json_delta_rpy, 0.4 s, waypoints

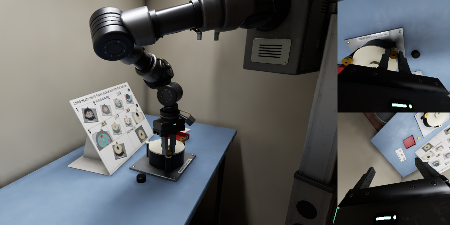R 456 -22 488, 0 0 -100, 0 100 0, 110. L 276 363 95, 0 0 -100, 0 100 0, 23. Base. Camera -319 885 479, 72 -63 -29, -65 -76 2

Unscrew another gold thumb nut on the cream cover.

{"right": {"position": {"x": 0.1, "y": -0.5, "z": 0.4}}, "left": {"position": {"x": 0.4, "y": -0.6, "z": -0.2}, "rotation": {"roll": 0.1, "pitch": 0.1, "yaw": -1.9}, "grip": 0.35}}
